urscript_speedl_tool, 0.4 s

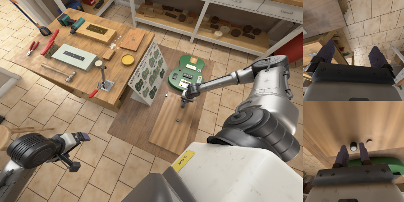R 273 764 290, 0 100 0, -92 0 39, 31. L -338 494 -31, 0 100 0, -75 0 -66, 94. Base. Camera 808, 0 94 34, 100 0 0

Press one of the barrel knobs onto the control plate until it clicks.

speedl(in_tool([0.001, -0.002, 0.032, 0.00, 0.00, 0.00]), a=5) # right
rq_move(170) # right
speedl(in_tool([0.000, 0.000, 0.000, 0.00, 0.00, 0.00]), a=5) # left
rq_move(0) # left
set_base([0.000, 0.000, 0.000])
